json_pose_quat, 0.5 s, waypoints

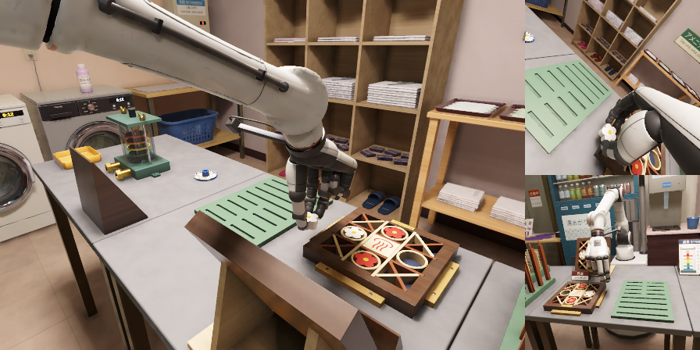R 693 5 82, -1 1 -100, 98 21 -1, 35, tips 21 38 176, 33 95 178, 9 94 178, -14 59 80, -31 59 73. Base. Camera 237 -324 416, 64 65 -40, 71 -71 -2
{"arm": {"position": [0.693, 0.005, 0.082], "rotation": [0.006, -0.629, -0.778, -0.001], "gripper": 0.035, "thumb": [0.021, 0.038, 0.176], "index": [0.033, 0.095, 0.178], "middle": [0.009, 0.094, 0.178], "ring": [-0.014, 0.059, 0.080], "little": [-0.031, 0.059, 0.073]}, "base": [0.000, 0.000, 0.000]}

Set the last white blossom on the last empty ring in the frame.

{"arm": {"position": [0.739, -0.107, 0.084], "rotation": [0.027, -0.745, -0.666, 0.005], "gripper": 0.021, "thumb": [0.022, 0.047, 0.175], "index": [0.033, 0.090, 0.177], "middle": [0.009, 0.090, 0.177], "ring": [-0.014, 0.061, 0.079], "little": [-0.030, 0.059, 0.073]}}
